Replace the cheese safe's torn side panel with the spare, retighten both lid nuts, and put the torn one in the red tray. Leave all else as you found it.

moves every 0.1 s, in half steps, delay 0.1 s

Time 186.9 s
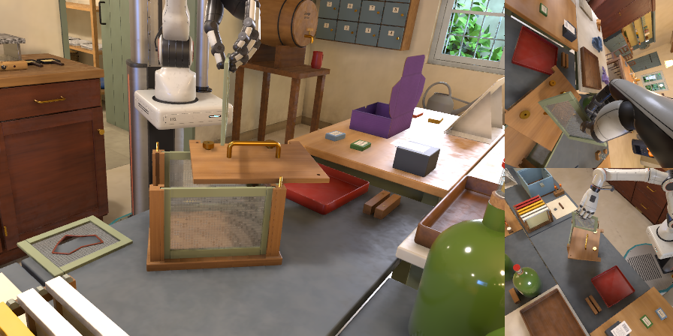C522 R487532478498591458598509516002t522555676i530579678m506576677r482573673l461575655e440471595

R394528471500486502500
R399536474502486502500t501528489
R413544477502488502500
R433548482500492502500
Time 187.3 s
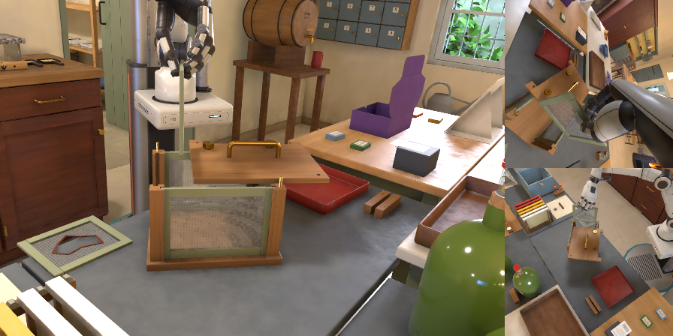C522 R464538471504591458595509528002t522555676i530579678m506576677r482573673l461575655e433476586

R459538489
R476526495
R492510499
hold
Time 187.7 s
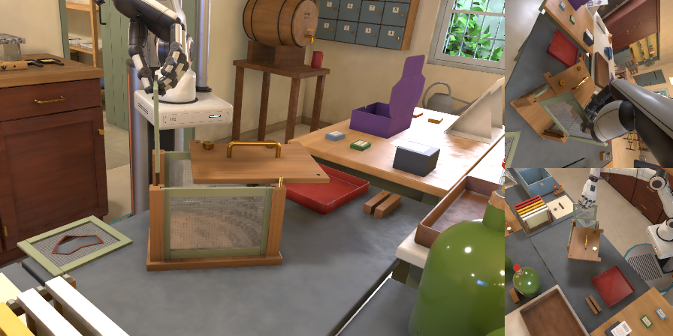C522 R453546467505591458594509532002t522555676i530579678m506576677r482573673l461575655e429480581

R500498504
hold
hold
hold
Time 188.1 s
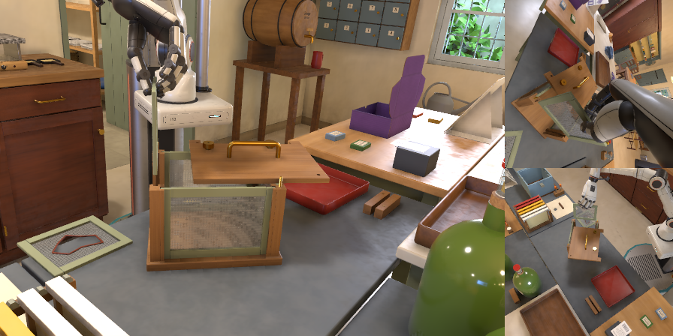C522 R453547468504591458594510532002t522555676i530579678m506576677r482573673l461575655e429480581

R502498502
hold
R502498504
hold
hold
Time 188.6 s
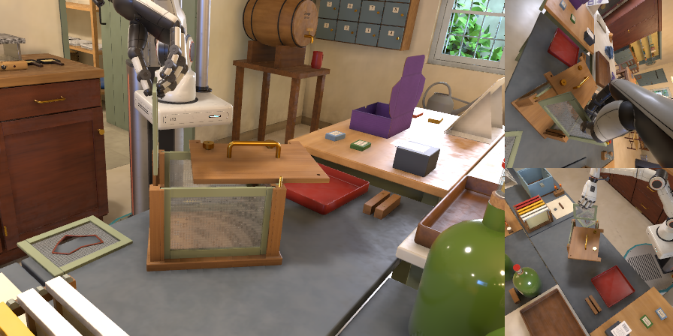C522 R453547468504591458594510532002t522555676i530579678m506576677r482573673l461575655e429480581

hold
R500504504
R498510506
R498514508498502498500
R498516508i498479491
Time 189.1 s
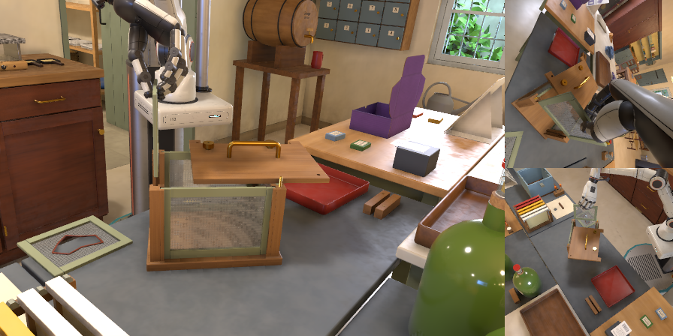C522 R453549468504591458594510532002t522555676i530579678m506576677r482573673l461575655e429480582

R498514506
R500510502
R500506504
R500504506
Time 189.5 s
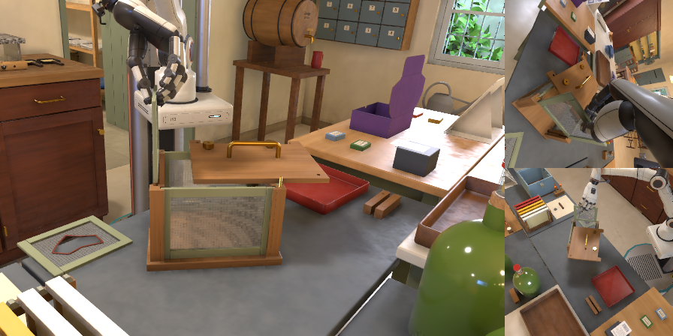C522 R453552468505591458595509531002t521555676i530579678m506576677r482573673l461575655e429479583

R500502504502500500500
R500502500504500500500
R500504496506500502500
R502506494
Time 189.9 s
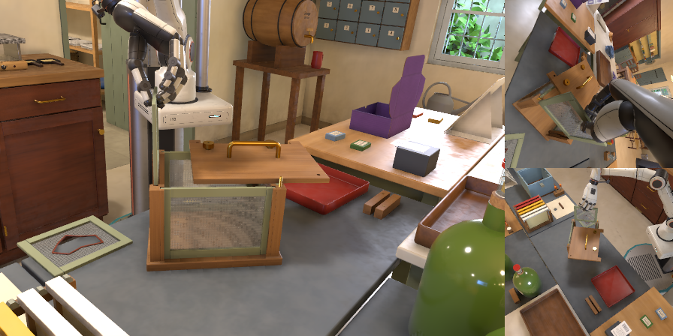C522 R453553469504591460595509531002t521555676i530579678m506576677r482573672l461575655e429480582

R502508496504500500500
R500508498
R500510500
R500506502
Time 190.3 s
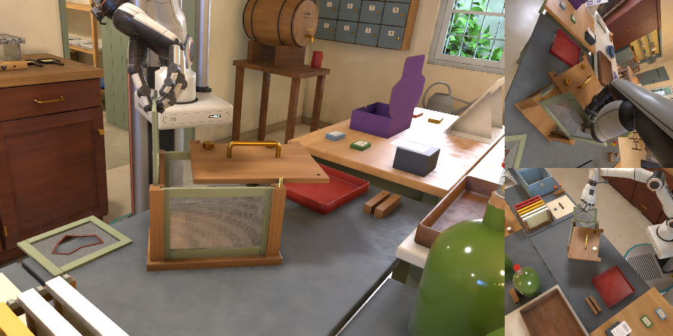C522 R453556467504593462595509531002t521555676i530579678m506576677r482573672l461575655e429482579

R500502502
hold
hold
hold
R500510504
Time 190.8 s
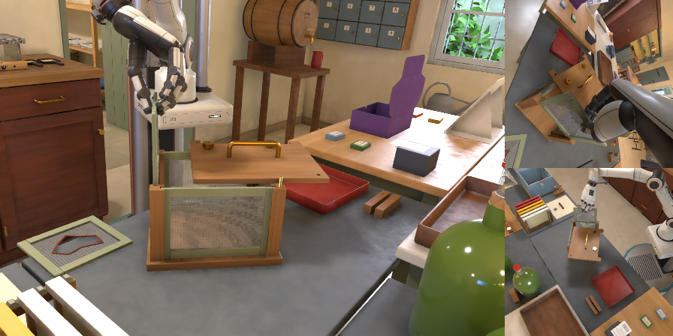C522 R453557467504592462595509531002t521555676i530579678m506576677r482573672l461575655e429483578

R500524504
R500542502
R500554502
R500562504
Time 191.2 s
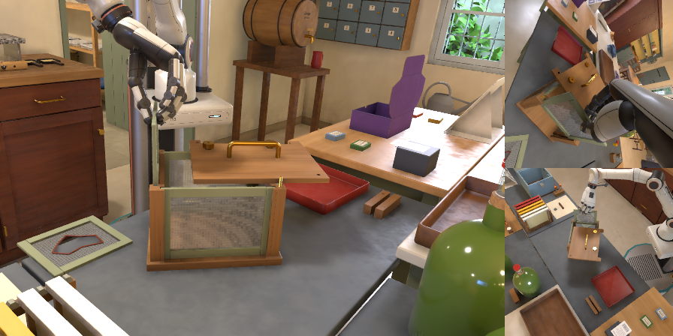C522 R453564467504592462595509531002t521555676i530579678m506576677r482573672l461575655e429483578

R500562504498502502500
R500562504
R500562504
R498562504
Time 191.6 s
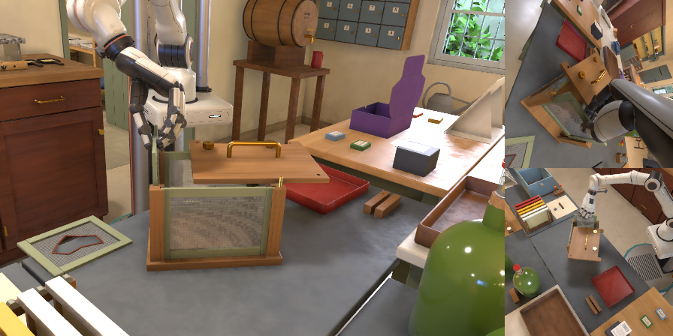C522 R453578467503592462595510531002t521555676i530579678m506576677r482573672l461575655e429485576

R498558504
R498546504
R498536502
R498526502
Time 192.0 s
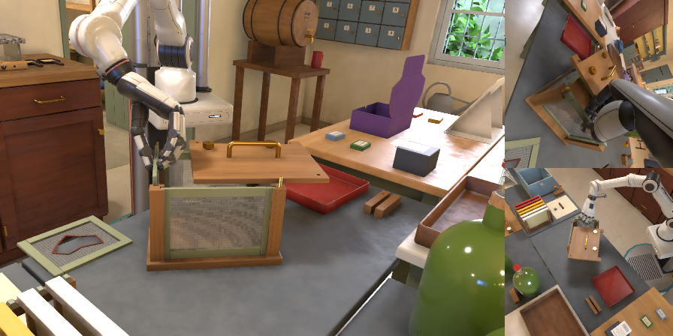C522 R453590467503592462595510531002t521555676i530579678m506576677r482573673l461575655e429488573

R498520504
R498514504
R498508504
R498504504
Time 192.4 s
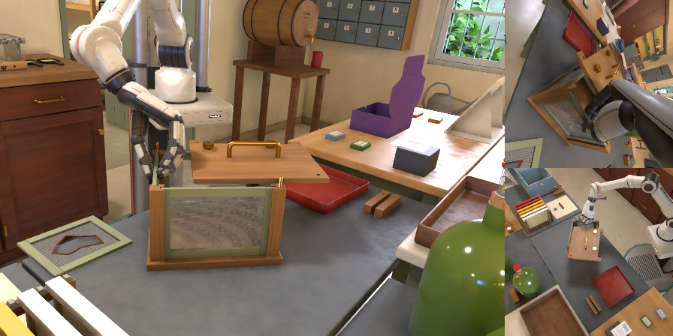C522 R453594467503592461595510531002t521555676i530579678m506577677r482573673l461575655e428489571

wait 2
Rt500514495i499489496m500496498r500498499
Rt501500500i500499500m500499500r500499500
Rt500499500i500501500m500501500r500501500l500501500
Rt500499500i500502500m500502500r500502500l500502500
Rt500499500m500502500r500503500l500503500
